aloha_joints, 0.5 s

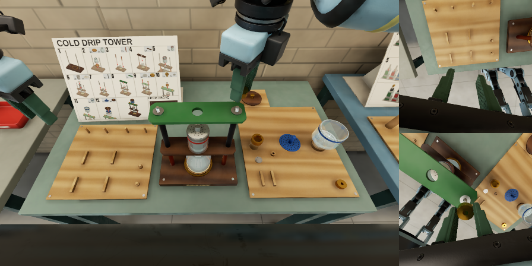R joints 126 26 -80 104 -77 102 -151, 444 -81 335, 0 0 -100, 78 -62 0, 27. L joints 142 66 -105 120 104 -94 33, 416 321 295, 1 0 -100, -33 -94 0, 39. Torso joints 422. Base. Head 0 55. Camera 178 0 571, 57 0 -82, 0 -100 0
[2.484, 1.159, -1.824, 2.087, 1.817, -1.637, 0.575, 0.36, 2.197, 0.450, -1.390, 1.809, -1.336, 1.783, -2.642, 0.24, 0.422, 0.000, 0.000, 0.000, -0.001, 0.960]

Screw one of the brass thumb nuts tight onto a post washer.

[2.484, 1.159, -1.824, 2.087, 1.817, -1.637, 0.575, 0.36, 2.175, 0.463, -1.396, 1.838, -1.362, 1.759, -2.641, 0.00, 0.422, 0.000, 0.000, 0.000, -0.001, 0.960]
